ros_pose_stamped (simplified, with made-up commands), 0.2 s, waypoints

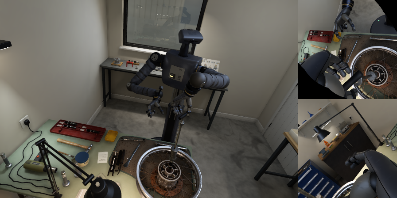R 501 45 443, 57 78 -26, 81 -59 0, 75, tips 15 2 124, 24 92 126, 6 92 125, -10 41 65, -22 39 59. L 619 251 627, 14 31 -94, 36 87 34, 35, tips 15 -22 124, 21 -72 125, 4 -72 125, -13 -72 121, -28 -74 109. Base. Camera 1359 403 1157, -75 -38 -54, -51 85 11
right_pose: {position: {x: 0.5010, y: 0.0446, z: 0.4430}, orientation: {x: -0.706, y: -0.360, z: -0.544, w: 0.277}}
right_gripper: {position: 0.0749}
right_thumb: {thumb_x: 0.0150, thumb_y: 0.0018, thumb_z: 0.1242}
right_index: {index_x: 0.0236, index_y: 0.0918, index_z: 0.1258}
right_middle: {middle_x: 0.0061, middle_y: 0.0917, middle_z: 0.1251}
right_ring: {ring_x: -0.0098, ring_y: 0.0407, ring_z: 0.0655}
right_little: {little_x: -0.0215, little_y: 0.0393, little_z: 0.0593}
left_pose: {position: {x: 0.6187, y: 0.2510, z: 0.6270}, orientation: {x: 0.194, y: 0.966, z: 0.168, w: 0.037}}
left_gripper: {position: 0.0351}
left_thumb: {thumb_x: 0.0151, thumb_y: -0.0217, thumb_z: 0.1243}
left_index: {index_x: 0.0206, index_y: -0.0718, index_z: 0.1251}
left_middle: {middle_x: 0.0041, middle_y: -0.0716, middle_z: 0.1252}
left_ring: {ring_x: -0.0128, ring_y: -0.0719, ring_z: 0.1211}
left_little: {little_x: -0.0279, little_y: -0.0743, little_z: 0.1094}
base: {forward: 0.0000, left: 0.0000, turn_left: 0.000}

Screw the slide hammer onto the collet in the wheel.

right_pose: {position: {x: 0.5013, y: 0.0449, z: 0.4424}, orientation: {x: -0.708, y: -0.363, z: -0.539, w: 0.276}}
right_gripper: {position: 0.0746}
right_thumb: {thumb_x: 0.0151, thumb_y: 0.0019, thumb_z: 0.1242}
right_index: {index_x: 0.0235, index_y: 0.0920, index_z: 0.1258}
right_middle: {middle_x: 0.0060, middle_y: 0.0919, middle_z: 0.1251}
right_ring: {ring_x: -0.0099, ring_y: 0.0406, ring_z: 0.0649}
right_little: {little_x: -0.0209, little_y: 0.0393, little_z: 0.0583}
left_pose: {position: {x: 0.6187, y: 0.2510, z: 0.6390}, orientation: {x: 0.103, y: 0.980, z: 0.171, w: 0.021}}
left_gripper: {position: 0.0350}
left_thumb: {thumb_x: 0.0149, thumb_y: -0.0214, thumb_z: 0.1244}
left_index: {index_x: 0.0206, index_y: -0.0724, index_z: 0.1251}
left_middle: {middle_x: 0.0041, middle_y: -0.0719, middle_z: 0.1251}
left_ring: {ring_x: -0.0124, ring_y: -0.0714, ring_z: 0.1211}
left_little: {little_x: -0.0278, little_y: -0.0745, little_z: 0.1094}
